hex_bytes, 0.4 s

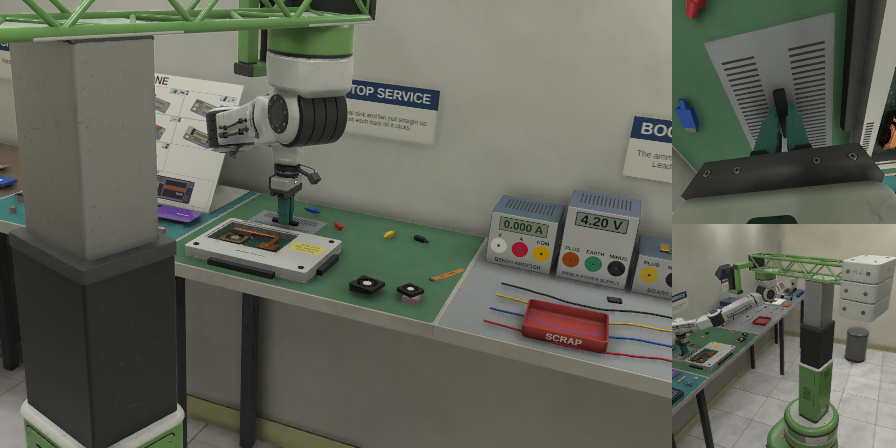R -93 679 1836, 0 100 0, -38 0 -92, 13. Base. Camera 696, 2 35 94, 100 -6 0

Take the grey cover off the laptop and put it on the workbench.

8047F77FE7FB7F7804B2E800800800
